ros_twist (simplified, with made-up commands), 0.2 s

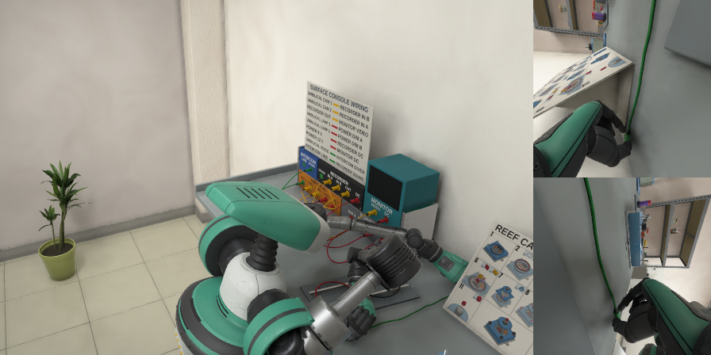R 329 -70 15, -71 -17 -69, 18 -98 7, 4, tips 16 32 124, 16 61 125, 6 43 73, -10 40 65, -21 39 59. L 783 -25 16, 74 -6 -67, 2 100 -6, 7, tips 15 -31 123, 16 -63 125, 6 -43 73, -10 -40 65, -21 -39 59. Base. Camera -230 -877 948, 33 84 -43, 93 -37 0

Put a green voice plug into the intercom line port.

right_twist: {linear: {x: 0.000, y: 0.002, z: -0.040}, angular: {x: 0.00, y: 0.00, z: 0.00}}
right_gripper: {position: 0.008}
right_thumb: {thumb_x: 0.000, thumb_y: 0.000, thumb_z: 0.000}
right_index: {index_x: -0.003, index_y: 0.007, index_z: 0.004}
right_middle: {middle_x: 0.000, middle_y: 0.000, middle_z: 0.000}
right_ring: {ring_x: 0.000, ring_y: 0.005, ring_z: 0.004}
right_little: {little_x: 0.000, little_y: 0.000, little_z: 0.000}
left_twist: {linear: {x: 0.001, y: 0.001, z: -0.041}, angular: {x: 0.00, y: 0.00, z: 0.00}}
left_gripper: {position: 0.007}
left_thumb: {thumb_x: 0.001, thumb_y: -0.012, thumb_z: 0.002}
left_index: {index_x: 0.007, index_y: 0.005, index_z: 0.002}
left_middle: {middle_x: 0.005, middle_y: 0.000, middle_z: -0.006}
left_ring: {ring_x: 0.000, ring_y: 0.000, ring_z: -0.001}
left_little: {little_x: -0.001, little_y: 0.000, little_z: -0.001}
cmd_vel: {linear: {x: 0.000, y: 0.000}, angular: {z: 0.00}}
